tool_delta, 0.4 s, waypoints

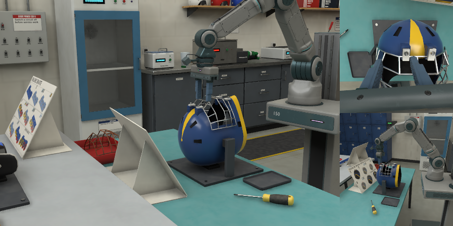R 127 267 1474, -3 100 1, -59 -3 81, 48. Base. Camera 1331, 0 22 98, 100 1 0

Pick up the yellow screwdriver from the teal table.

R485411535484505448500 B500500500
